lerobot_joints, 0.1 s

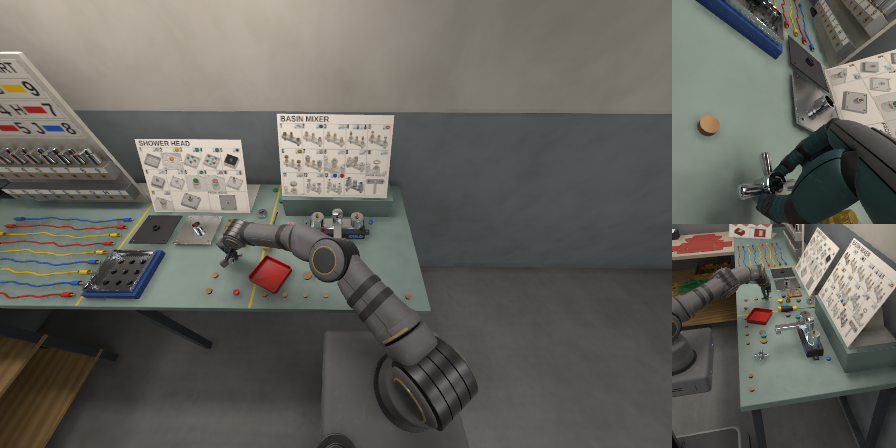R joints -32 77 47 48 -59 34 15, 444 528 843, 0 0 -100, 51 86 0, 9, tips 13 23 104, 13 52 105, 5 37 55. Torso joints 559. Base. Head 0 50. Camera 17 160 1527, 64 0 -77, 0 -100 0
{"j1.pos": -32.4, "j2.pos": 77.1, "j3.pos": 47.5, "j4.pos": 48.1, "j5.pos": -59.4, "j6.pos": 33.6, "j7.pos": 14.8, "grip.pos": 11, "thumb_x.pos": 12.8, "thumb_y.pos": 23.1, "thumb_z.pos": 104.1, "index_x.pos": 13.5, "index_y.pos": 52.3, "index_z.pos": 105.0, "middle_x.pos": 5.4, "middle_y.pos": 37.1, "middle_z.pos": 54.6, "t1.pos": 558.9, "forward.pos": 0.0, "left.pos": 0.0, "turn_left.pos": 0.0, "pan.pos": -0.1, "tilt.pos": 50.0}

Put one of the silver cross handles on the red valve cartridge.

{"j1.pos": -32.1, "j2.pos": 75.7, "j3.pos": 48.0, "j4.pos": 48.8, "j5.pos": -59.1, "j6.pos": 34.6, "j7.pos": 14.8, "grip.pos": 0, "thumb_x.pos": 13.7, "thumb_y.pos": 34.2, "thumb_z.pos": 101.3, "index_x.pos": 14.9, "index_y.pos": 42.7, "index_z.pos": 101.8, "middle_x.pos": 5.4, "middle_y.pos": 38.1, "middle_z.pos": 52.6, "t1.pos": 559.0, "forward.pos": 0.0, "left.pos": -0.1, "turn_left.pos": 0.0, "pan.pos": -0.1, "tilt.pos": 50.0}
